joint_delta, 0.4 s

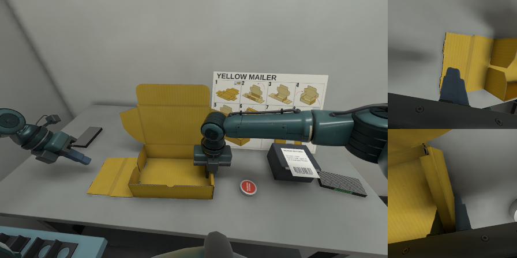R joints 89 13 -105 89 89 -75 71, 445 -5 17, 1 -1 -100, 9 -100 1, 9. L joints 39 91 -51 103 113 -60 6, 408 402 73, 24 -43 -87, -2 -90 44, 0. Torso joints 342. Base. Head 7 39. Camera 114 10 481, 77 10 -63, 12 -99 0

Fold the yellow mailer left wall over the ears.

R488535515521500532484499 L510395503348501346487500 B500500500
